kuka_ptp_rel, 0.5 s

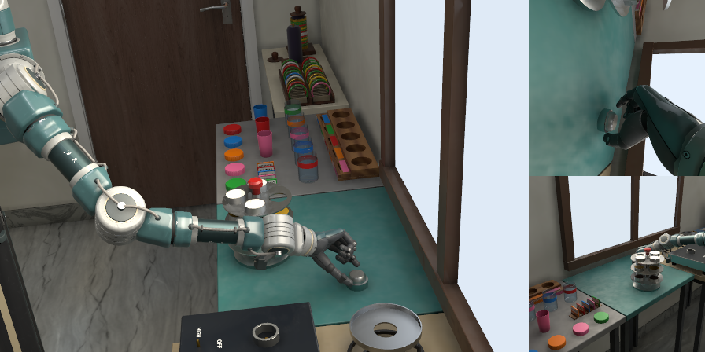R joints 30 43 -26 52 89 -26 -105, 667 -461 833, 56 -43 -71, 61 79 0, 38, tips 15 10 125, 15 84 126, 7 43 74, -10 40 66, -21 39 60. Torso joints 785. Base. Camera 125 -1631 1745, 26 85 -46, 94 -34 -9

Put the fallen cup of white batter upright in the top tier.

PTP_REL {A1 1.34, A2 -2.15, A3 1.58, A4 -4.45, A5 2.43, A6 -0.90, A7 -5.83}
GRIP(37.6)
